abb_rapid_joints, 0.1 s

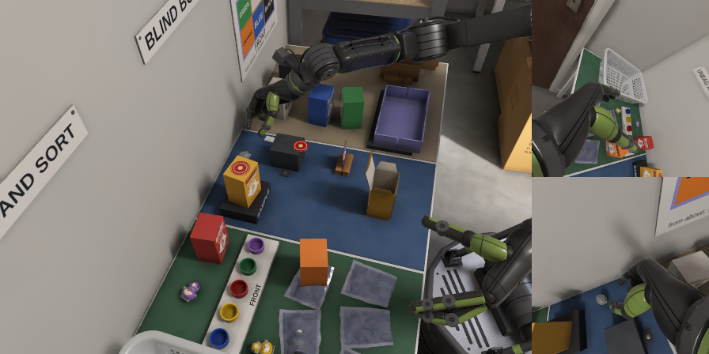R joints 59 30 -47 65 32 -60 103, 730 -255 72, 50 53 -69, 53 -81 -24, 22, tips 15 21 124, 15 72 125, 6 43 74, -10 40 66, -22 39 59. L joints 32 35 -13 134 10 -94 134, 528 255 257, 87 -44 -22, -35 -87 33, 96, tips 15 12 123, 21 -106 124, 4 -106 125, -13 -107 122, -28 -104 102. Torso joints 353. Base. Camera 731 529 789, -1 -66 -75, -99 10 -7
T_ROB_R: MoveAbsJ [59.5,30.3,-46.6,65.2,32.4,-59.7,103.0], vmax, fine, tool0;
T_ROB_R: g_MoveTo 21.7;
T_ROB_R: Set_thumb [14.9,21.0,124.2];
T_ROB_R: Set_index [15.4,72.0,125.2];
T_ROB_R: Set_middle [6.4,43.5,73.9];
T_ROB_R: Set_ring [-9.7,40.3,65.9];
T_ROB_R: Set_little [-21.6,39.4,59.4];
T_ROB_L: MoveAbsJ [32.0,34.6,-13.2,134.1,9.7,-94.3,134.3], vmax, fine, tool0;
T_ROB_L: g_MoveTo 96.0;
T_ROB_L: Set_thumb [15.0,12.0,123.1];
T_ROB_L: Set_index [21.1,-105.6,124.2];
T_ROB_L: Set_middle [4.0,-106.2,125.3];
T_ROB_L: Set_ring [-12.6,-106.9,121.5];
T_ROB_L: Set_little [-28.2,-104.4,102.2];
Set_torso [353.1];
Set_base [0.0,0.0,0.0];

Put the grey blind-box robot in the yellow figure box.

T_ROB_R: MoveAbsJ [60.0,27.0,-47.2,60.6,31.5,-57.1,102.0], vmax, fine, tool0;
T_ROB_R: g_MoveTo 21.6;
T_ROB_R: Set_thumb [14.8,20.9,124.2];
T_ROB_R: Set_index [15.3,72.2,125.2];
T_ROB_R: Set_middle [6.3,43.5,74.0];
T_ROB_R: Set_ring [-9.7,40.3,66.0];
T_ROB_R: Set_little [-21.4,39.5,59.5];
T_ROB_L: MoveAbsJ [32.0,34.6,-13.2,134.1,9.7,-94.2,134.3], vmax, fine, tool0;
Set_base [-0.1,0.2,0.0];
